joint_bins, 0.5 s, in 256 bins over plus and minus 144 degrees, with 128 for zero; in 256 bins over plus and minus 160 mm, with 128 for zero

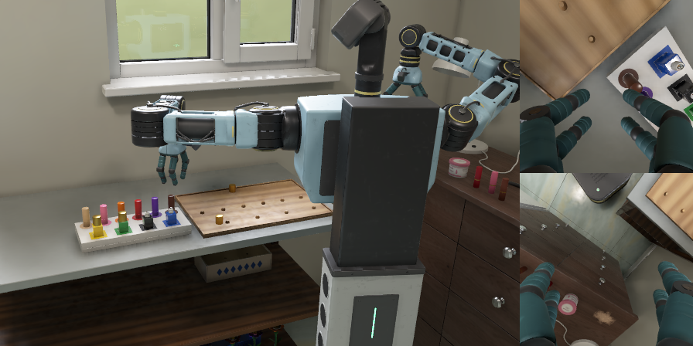R joints 121 57 -95 106 112 -105 -3, 422 -239 1121, 0 0 -100, 57 82 0, 112, tips 19 -66 131, 19 66 131, -19 66 131, -19 -66 131. L joints 81 88 -87 101 88 -85 -11, 406 471 909, -1 1 -100, -91 41 1, 36, tips 19 26 131, 19 -26 131, -19 -26 131, -19 26 131. Torso joints 677. Base. Camera -1201 407 1552, 92 -12 -36, -11 -99 3

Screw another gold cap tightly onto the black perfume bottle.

128 128 128 128 128 128 128 255 128 128 128 128 128 128 128 128 128 128 128 128 134 114 123 124 128 128 188 81 128 128 128 128 128 128 128 128 128 128 128 128 128 128 128 128
